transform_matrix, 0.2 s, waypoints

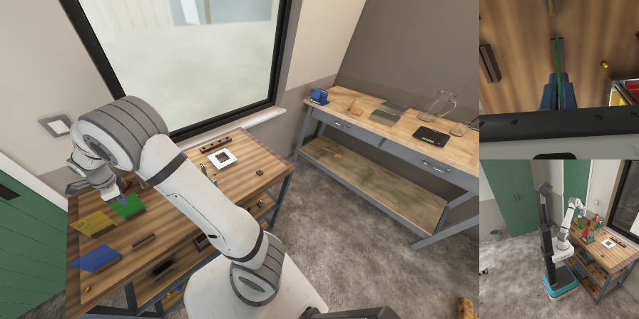R 540 307 132, 1 0 -100, 100 5 1, 2. Base. Camera -7 105 707, 60 -39 -70, -55 -83 0
matrix: -0.053 0.999 0.006 0.540 0.999 0.053 0.002 0.307 0.002 0.006 -1.000 0.132; gripper: 0.002
base: 0.000 0.000 0.000

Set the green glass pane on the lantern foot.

matrix: 0.039 0.999 0.005 0.539 0.999 -0.039 0.002 0.302 0.002 0.005 -1.000 0.192; gripper: 0.000
base: 0.000 0.000 -0.001
